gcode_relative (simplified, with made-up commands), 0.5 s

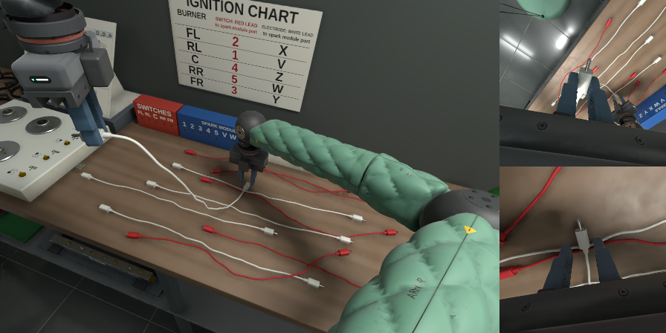R 803 -155 45, 0 -1 -100, -9 -100 1, 28. L 461 -8 428, 0 0 -100, 92 39 0, 14. Base. Camera 231 -292 663, 71 16 -69, 29 -96 7

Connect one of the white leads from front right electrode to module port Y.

T1 G91 G1 X1.2 Y-0.4 Z-28.8
T2 G91 G1 X0.0 Y0.1 Z0.0 A0.0 B0.0 C0.0 S0.0
